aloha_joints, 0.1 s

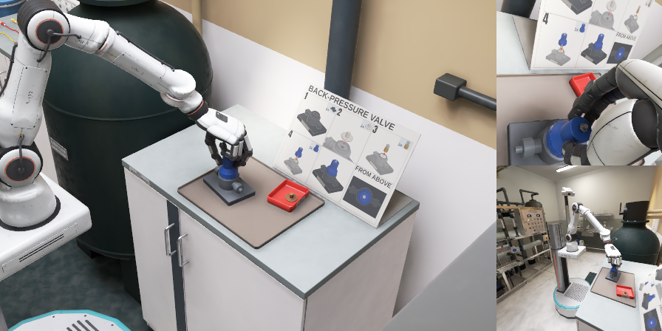R joints 17 16 118 -63 27 73, 600 -228 973, 0 -1 -100, 66 -75 1, 29, tips 22 43 175, 33 94 177, 8 92 177, -14 57 90, -30 56 81. Torso joints 565. Camera -477 -1286 2055, 60 54 -59, 68 -73 2
[0.298, 0.273, 2.056, -1.103, 0.467, 1.277, 0.21, 0.022, 0.043, 0.175, 0.033, 0.094, 0.177, 0.008, 0.092, 0.177, -0.014, 0.057, 0.090, -0.030, 0.056, 0.081, 0.565]

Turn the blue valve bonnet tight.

[0.297, 0.272, 2.056, -1.105, 0.468, 1.283, 0.09, 0.025, 0.073, 0.164, 0.031, 0.078, 0.173, 0.008, 0.077, 0.171, -0.014, 0.057, 0.086, -0.029, 0.057, 0.078, 0.565]
